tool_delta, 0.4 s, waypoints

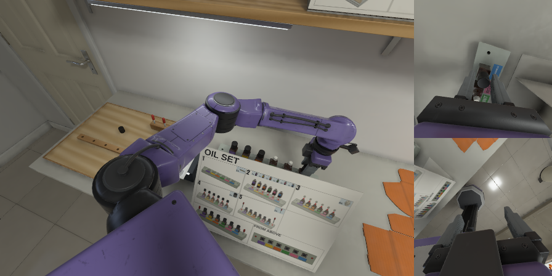R 375 297 -144, 0 100 0, 60 0 -80, 94. L 372 579 341, 1 100 0, -31 0 -95, 36. Base. Head 53 50. Camera 1539, 0 77 64, 100 0 0

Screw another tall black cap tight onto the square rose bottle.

R500500500 L469504463500499475500 B500500500 E500500
